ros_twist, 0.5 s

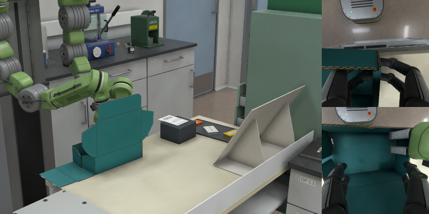R 529 -3 915, 2 22 -97, 10 97 23, 126, tips 18 -74 147, 18 73 147, -18 74 146, -18 -74 147. L 474 111 833, 0 0 -100, 10 100 0, 5, tips 19 11 129, 18 -10 129, -18 -10 130, -18 12 130. Base. Camera 1729 -1087 1607, -62 71 -33, 75 66 0

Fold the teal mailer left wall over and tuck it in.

right_twist: {linear: {x: 0.013, y: 0.057, z: -0.041}, angular: {x: 0.07, y: 0.00, z: -0.01}}
right_gripper: {position: 0.126}
right_thumb: {thumb_x: 0.000, thumb_y: 0.000, thumb_z: 0.000}
right_index: {index_x: 0.000, index_y: 0.000, index_z: 0.000}
right_middle: {middle_x: 0.000, middle_y: 0.000, middle_z: 0.000}
right_ring: {ring_x: 0.000, ring_y: 0.000, ring_z: 0.000}
left_twist: {linear: {x: 0.000, y: 0.000, z: 0.000}, angular: {x: 0.00, y: 0.00, z: 0.00}}
left_gripper: {position: 0.000}
left_thumb: {thumb_x: 0.000, thumb_y: 0.000, thumb_z: 0.000}
left_index: {index_x: 0.000, index_y: 0.000, index_z: 0.000}
left_middle: {middle_x: 0.002, middle_y: 0.001, middle_z: -0.001}
left_ring: {ring_x: 0.000, ring_y: 0.000, ring_z: 0.000}
cmd_vel: {linear: {x: 0.000, y: 0.000}, angular: {z: 0.000}}
